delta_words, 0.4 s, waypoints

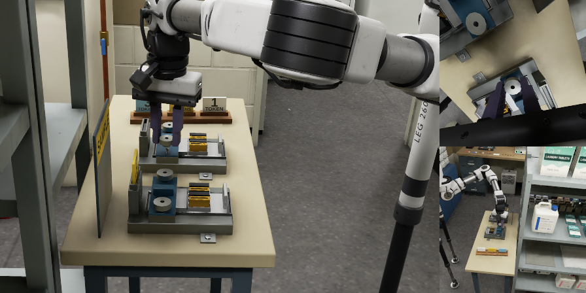R -73 442 925, -1 100 1, -98 -1 22, 25. Base. Camera 511, 2 44 90, 100 -5 0

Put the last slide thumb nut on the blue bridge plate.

R right 1 down 9 tipaway 0 close 12 B500500500
